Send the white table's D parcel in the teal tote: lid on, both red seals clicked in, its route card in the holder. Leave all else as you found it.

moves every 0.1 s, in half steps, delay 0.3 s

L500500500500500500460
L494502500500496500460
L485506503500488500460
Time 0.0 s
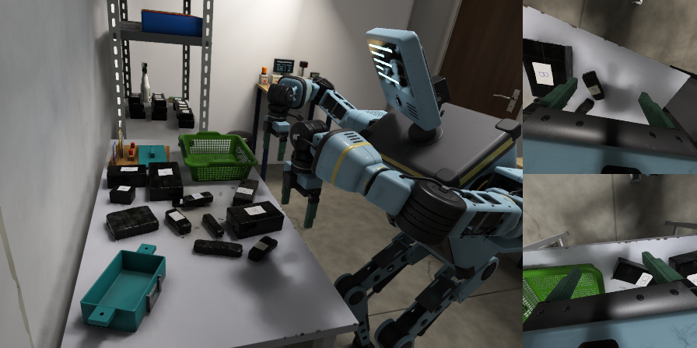C524 R524615546501600500542500409110e569564609 L535615443499600500542500409110e586574388

L475512505500478500470
L468516507500472500500
L464518508500468500500
L461518508500466500500
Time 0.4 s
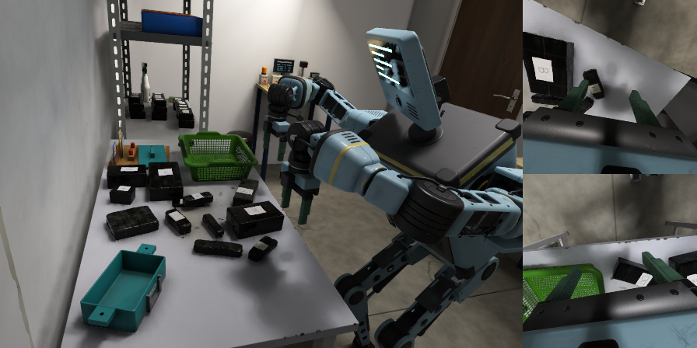C524 R524615546501600500542500409110e569564609 L533616443499600500547500412067e586574389

L462518507500466500500
L464518505500468500500
L469516505500474500500
L478510504500482500500
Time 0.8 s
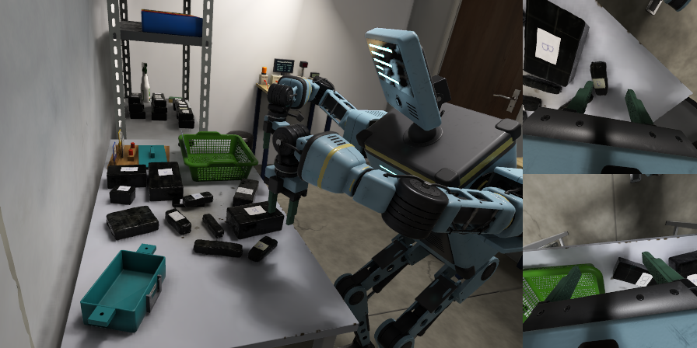C524 R524615546501600500542500409110e569564609 L524620445500600500568500426058e583576395

L487506502502488501500
hold
hold
hold
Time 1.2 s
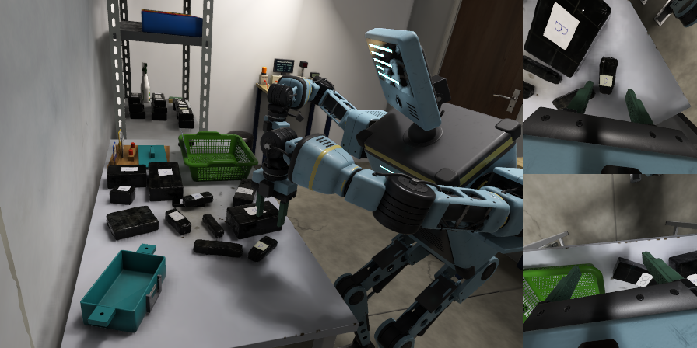C524 R524615546501600500542500409110e568564609 L519623446500600500580500440058e580578401

L497520497500498500500
L494544495500494500500e500514497
L492564491498492499500e500526497
L491572492500492500500e496538499
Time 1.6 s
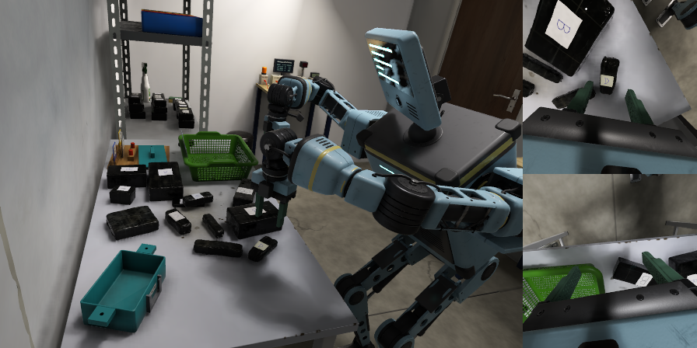C524 R524615546501600500542500409110e569564609 L518623446500600500581501441058e580578401

L494570495500492500500e500538497
L495558496
L498546499
L500538500
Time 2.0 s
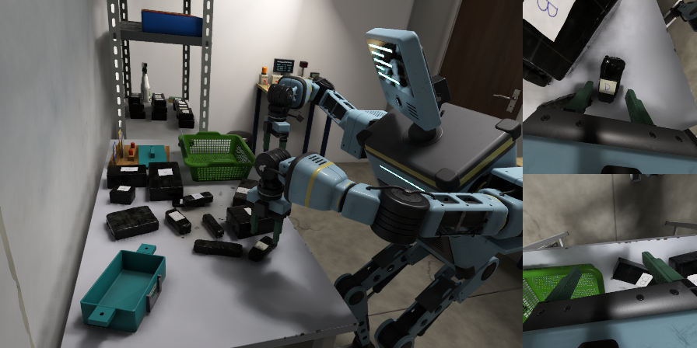C524 R524615546501600500542500409110e568564609 L517638444500600500584500446058e580584401

L500520500
hold
hold
L500500500500500500497
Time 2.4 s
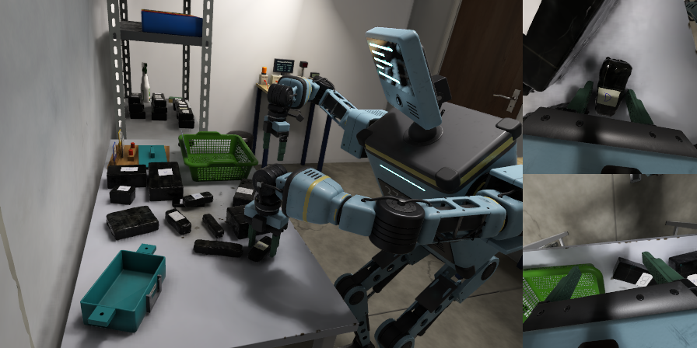C524 R524615546501600500542500409110e569563609 L516647444500600500585500447058e580590401

hold
L500500500500500500497
hold
L500500500500500500497
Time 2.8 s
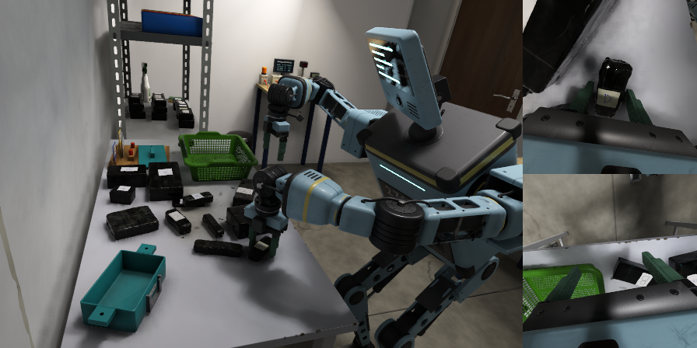C524 R524615546501600500542500409110e569563609 L516647444500600500585500447055e580591401

hold
L500500500500500500497
hold
L500500500500500500497
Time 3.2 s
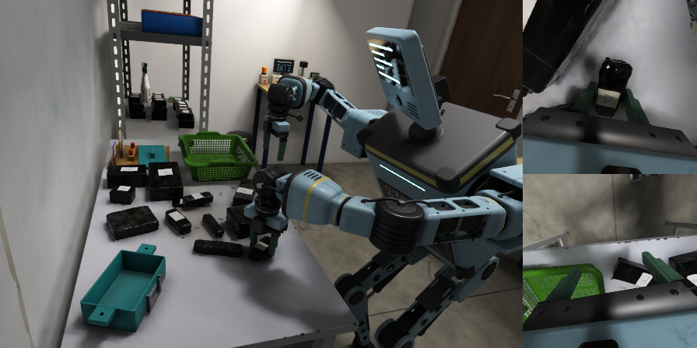C524 R524615546501600500542500409110e569563609 L516647444500600500585500447049e580591401

hold
L500500500500500500497
hold
hold
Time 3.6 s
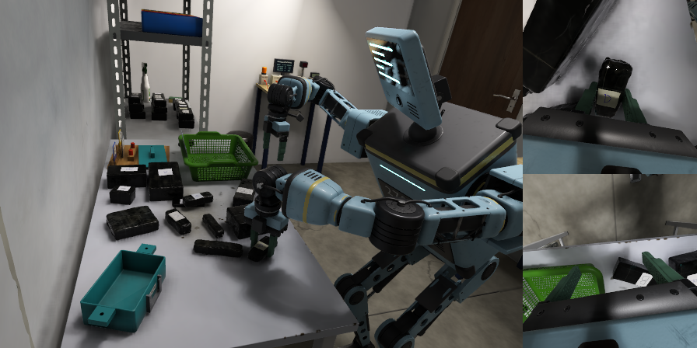C524 R524615546501600500542500409110e569563609 L516647444500600500585500447043e580591401

hold
R500496500 L500494500e501506498
R500482500e502492501 L500480500e503516503
R500464500e502476501 L500464500e506518508
R502452501e503462500 L498450499500500503500e507512517
R502456501e503456500 L498454499e508500518
R500458500e504452498 L500458500e506490521
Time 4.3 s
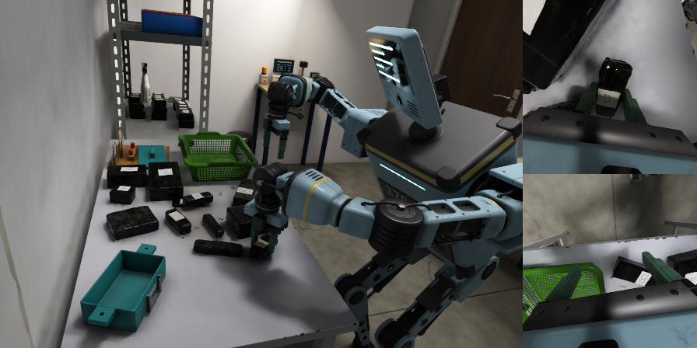C524 R524612546500600500542500409110e569563609 L516644444500600500585500447043e580592401

R498460499e504452498 L502460501e504488522
R498460499e504454498 L500460500e506488524
R500464500e503458500 L500466500e506492526
R500478500e502466501 L502480501500498497500e508500528
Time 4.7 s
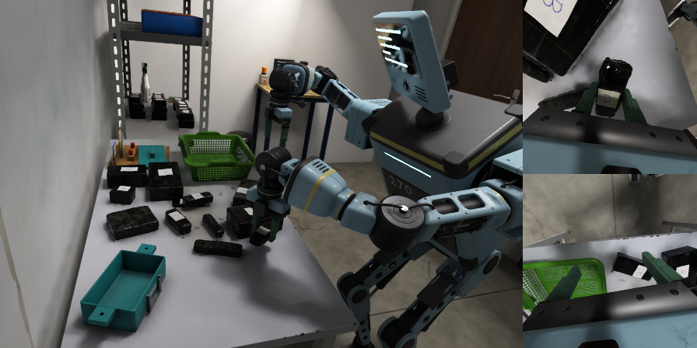C524 R524602547500600500542500409110e569553609 L516634444499600500585501447043e582593405

L500496500e507512525
L500502500500500500500
hold
hold
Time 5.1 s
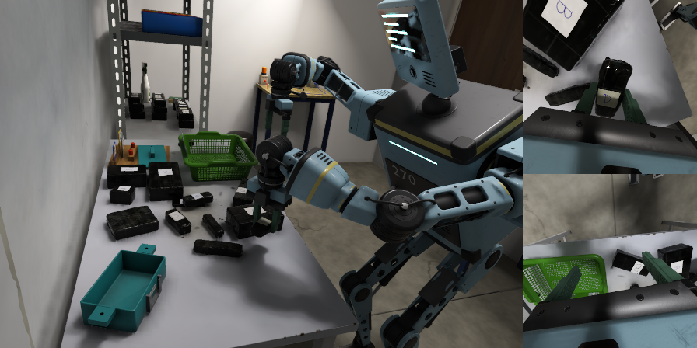C524 R524595547501600500542500409110e569544609 L516627444500600500585500447043e583591410

hold
L501496480500494500500e503496481
L505494457500488500500e507492458
L511490433500482500500e513490440
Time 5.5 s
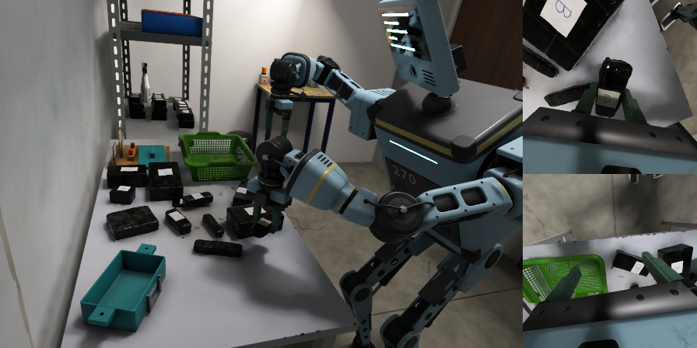C524 R524596546501600500542500409110e569543609 L516628444500600500585500447043e584593411

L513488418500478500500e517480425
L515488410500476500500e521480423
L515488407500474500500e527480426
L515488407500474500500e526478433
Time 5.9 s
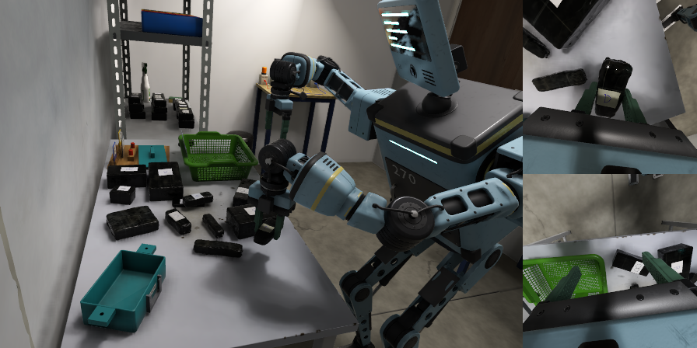C524 R524595546501600500542500409110e569543609 L518626433500600500590500456043e585591403

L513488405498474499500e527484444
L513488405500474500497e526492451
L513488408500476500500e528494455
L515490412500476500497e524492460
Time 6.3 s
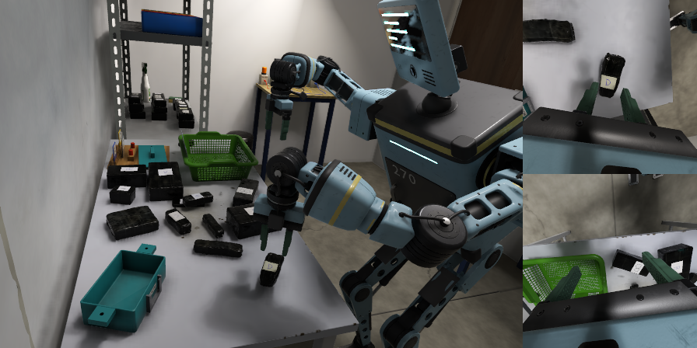C524 R524595546501600500542500409110e569543609 L521624412499600500597500475041e591587387

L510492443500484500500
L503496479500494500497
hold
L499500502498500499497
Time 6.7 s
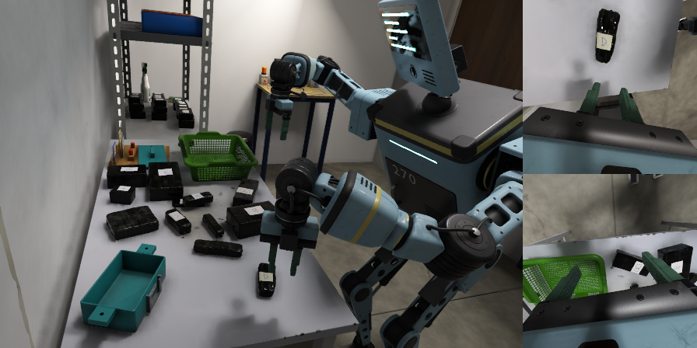C524 R524595546501600500542500409110e569543609 L524622393499600500600501493035e597585377

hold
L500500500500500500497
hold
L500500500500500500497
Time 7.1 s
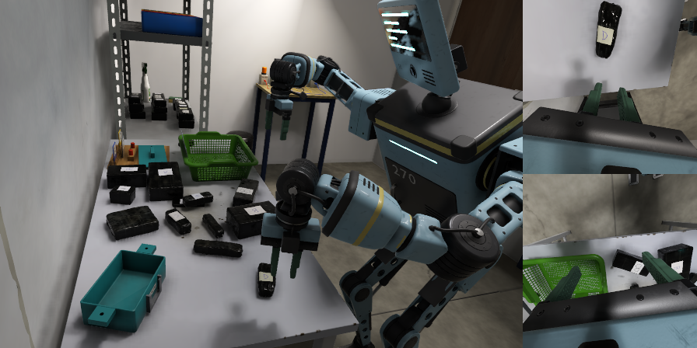C524 R524595547501600500542500409110e569543609 L524621392500600500600500494029e598585376

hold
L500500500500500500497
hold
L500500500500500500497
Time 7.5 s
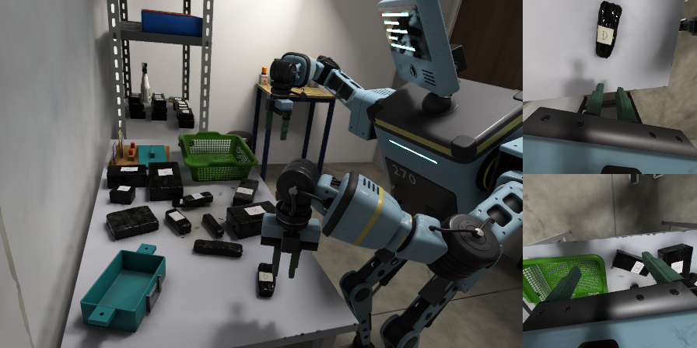C524 R524595547501600500542500409110e569543609 L524621392500600500600500494023e598585376

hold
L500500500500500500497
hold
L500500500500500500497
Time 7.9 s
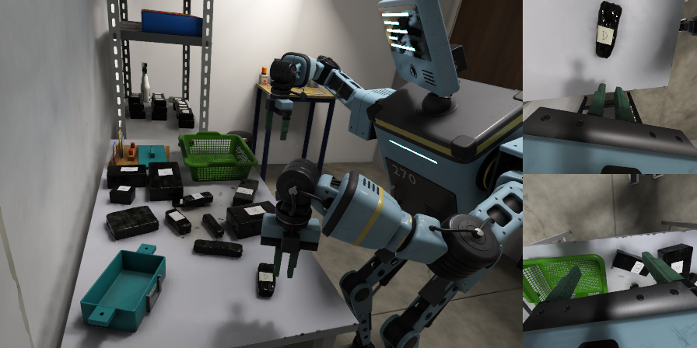C524 R524595547501600500542500409110e569543609 L524621392500600500600500494017e598585376

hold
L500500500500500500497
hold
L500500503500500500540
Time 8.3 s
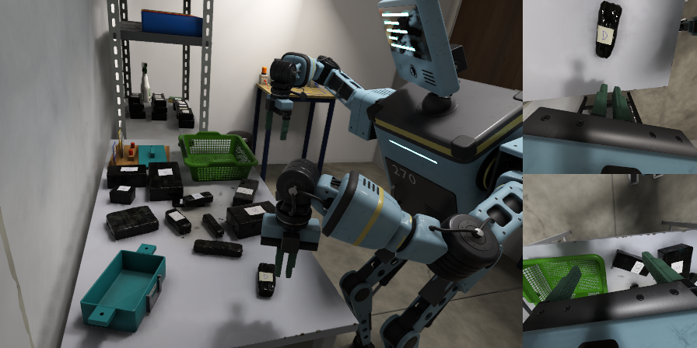C524 R524595547501600500542500409110e569543609 L524621392500600500600500494011e598585376

L497502516500498500540
L491506535500498500540
L485512554500496500533
L484514568500494500500
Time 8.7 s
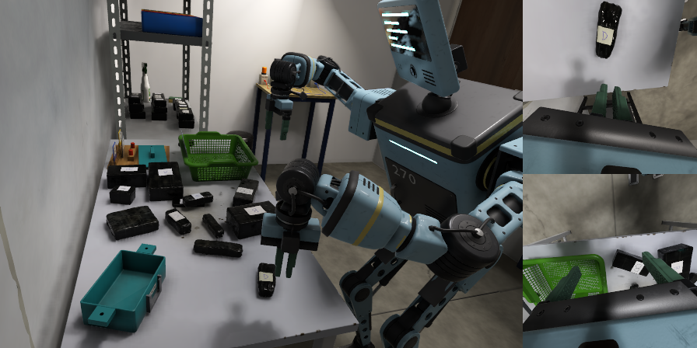C524 R524595546501600500542500409110e569543609 L524621392500600500600500495018e598585376

L482514572500494500500
L482514569500496500500
L487512555500496500500
L490508536
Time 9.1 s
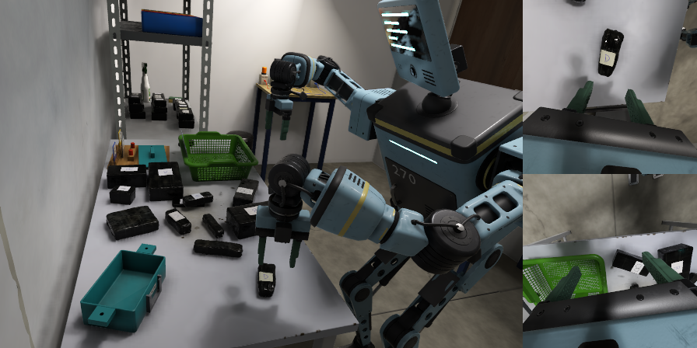C524 R524595547501600500542500409110e569543609 L521624405500600500600500498058e594586382

L496504517
hold
L500500500
hold
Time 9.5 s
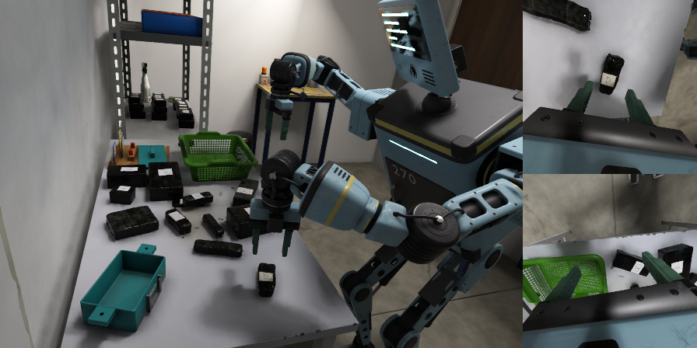C524 R524595547501600500542500409110e569543609 L518626415500600500600500500058e590587390

L500502500
L500516497
L501534496500502500500
L502548494e507518495
L501556496500502500500e508520497
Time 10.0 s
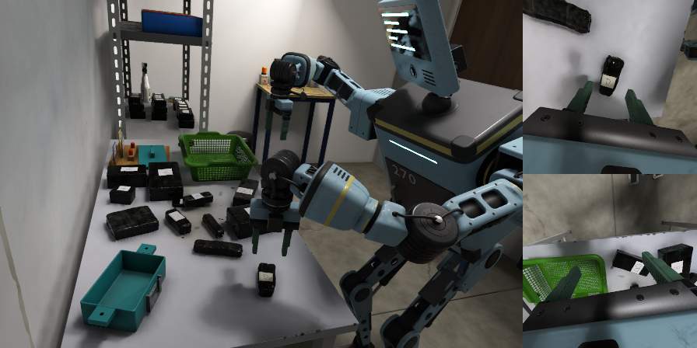C524 R524595547501600500542500409110e569543609 L518627416500600500600500500058e589588390

L501556496
L501550498500502500500
L500540500
L500532500
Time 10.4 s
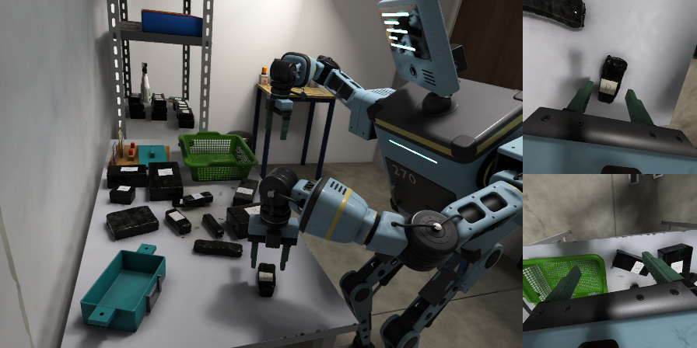C524 R524595546501600500542500409110e569543609 L518638414500600500600500499058e591592390

L500518500
hold
hold
L500500500500500500497
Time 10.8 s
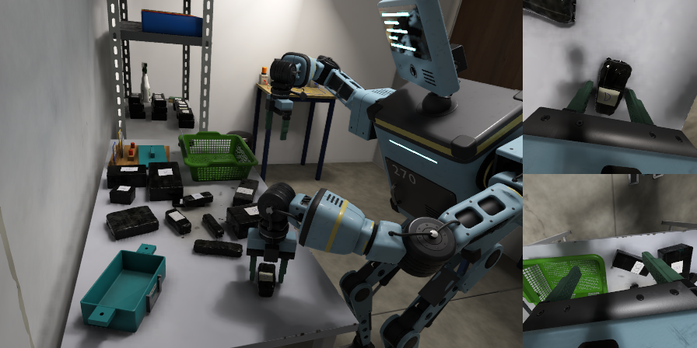C524 R524595547501600500542500409110e569543609 L519646414500600500600500498058e592596391

L500500500
L500500500500500500497
hold
L500500500500500500497
hold
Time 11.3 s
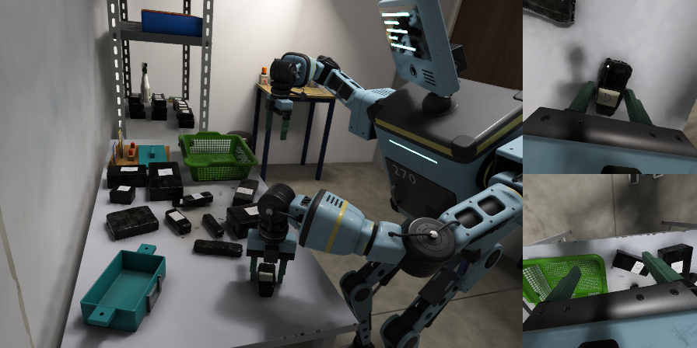C524 R524595547501600500542500409110e569543609 L518646414500600500600500498055e592596391

L500500500500500500497
hold
L500500500500500500497
hold
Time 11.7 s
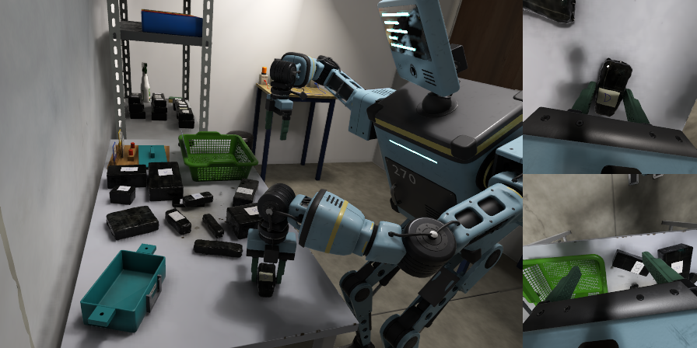C524 R524595547501600500542500409110e569543609 L518646414500600500600500498049e592596391

L500500500500500500497
hold
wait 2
L501476498
L502450494
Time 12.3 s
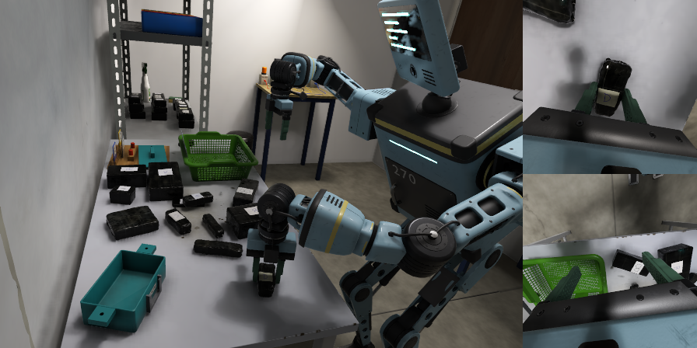C524 R524595547501600500542500409110e569543609 L518646414500600500600500498043e592596391

L504432477
L510426455
L515434431500498500500e517464453
L520448416500496500500
